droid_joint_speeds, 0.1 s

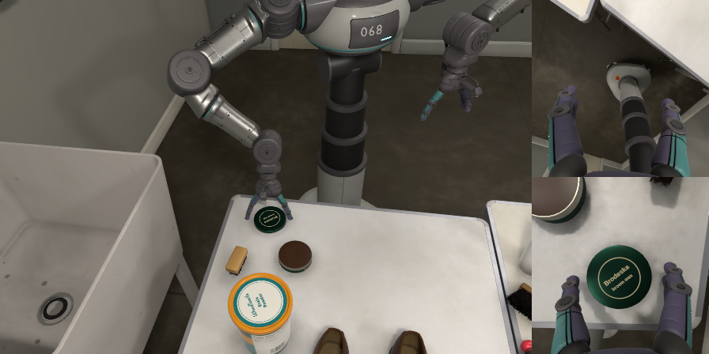R joints 62 72 69 115 31 53 2, 265 -302 23, 31 -15 -94, -36 -93 3, 83, tips 0 -50 96, 8 49 97, -8 50 97. L joints 119 32 59 122 104 66 -10, 276 97 220, 0 0 -100, 0 -100 0, 83, tips 0 50 96, 8 -49 97, -8 -49 97. Torso joints 323. Camera 868 -416 766, -69 13 -71, 27 96 -8

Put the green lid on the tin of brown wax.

[-0.08, -0.11, -0.03, -0.15, -0.09, -0.09, 0.09, 0.00, 0.000, 0.000, 0.000, 0.000, 0.000, 0.000, 0.000, 0.000, 0.000, 0.00, 0.00, 0.00, 0.00, 0.00, 0.00, 0.00, 0.00, 0.000, 0.000, 0.000, 0.000, 0.000, 0.000, 0.000, 0.000, 0.000, 0.000]
